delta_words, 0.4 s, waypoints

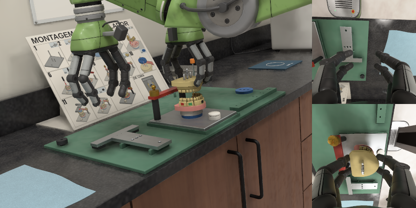R 56 209 1016, 0 100 -1, 75 0 -66, 59, tips 18 -38 147, 18 37 146, -18 37 146, -18 -38 146. L -132 178 820, 0 100 0, -66 0 -75, 53, tips 18 35 146, 18 -35 147, -18 -35 147, -18 35 147. Base. Camera 327, -3 25 97, 99 13 0

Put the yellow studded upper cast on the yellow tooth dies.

R down 14 cw 1 tipright 1 close 15t500514498i500480496m500479496r500521496 L right 0 open 1t500499500i500500500m500500500r500500500 B500500500
